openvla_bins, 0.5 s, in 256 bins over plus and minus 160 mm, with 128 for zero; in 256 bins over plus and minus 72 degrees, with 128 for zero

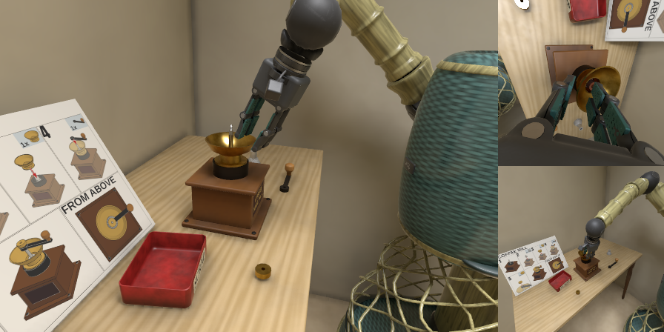R 11 -63 615, -40 73 56, -75 -61 27, 32. Camera 388, 3 -92 -39

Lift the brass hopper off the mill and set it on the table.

122 140 138 128 128 128 74
